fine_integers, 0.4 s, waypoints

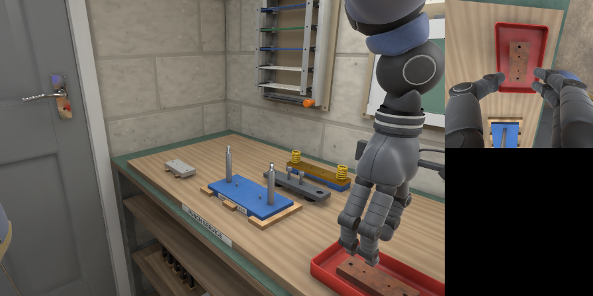R 801 -255 871, -3 -1 -100, -94 -34 3, 54, tips 0 -39 176, 15 38 178, -15 38 178. Camera 450 -556 1170, 29 90 -34, 95 -32 -2
80076,-25528,87070,25509,-17876,-308,5422,0,-3897,17644,1517,3763,17802,-1517,3785,17823

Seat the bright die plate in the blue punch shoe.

76967,-12330,93951,25487,-17853,-333,5291,0,-3838,17637,1517,3726,17802,-1517,3723,17823
